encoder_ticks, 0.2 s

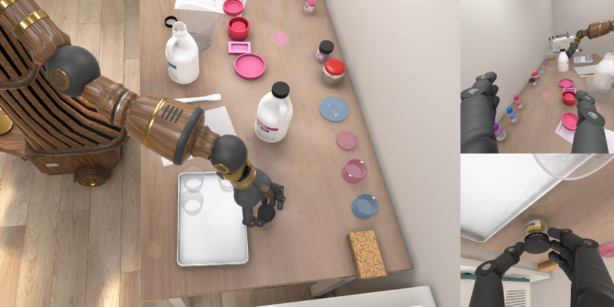R joints 38 37 38 27 -56 -79, 648 -688 818, 39 -25 -89, 62 78 5, 39, tips 0 -29 145, 23 26 147, 0 28 147, -23 26 147. L joints 37 18 58 96 -80 -9, 717 190 1019, 34 -93 -12, -92 -30 -27, 126, tips 0 76 145, 23 -74 147, 0 -74 147, -23 -74 147. Torso joints 786. Camera 495 -965 1677, 9 46 -89, 99 -12 4
2476,2474,2482,2355,1416,1149,39,0,-29,145,23,26,147,0,28,147,-23,26,147,2468,2248,2703,3139,1136,1951,126,0,76,145,23,-74,147,0,-74,147,-23,-74,147,786

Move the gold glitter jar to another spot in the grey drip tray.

2477,2474,2480,2354,1416,1148,23,0,-13,140,23,19,145,0,19,144,-23,19,145,2469,2247,2702,3139,1136,1950,126,0,76,145,23,-74,147,0,-74,147,-23,-74,147,787
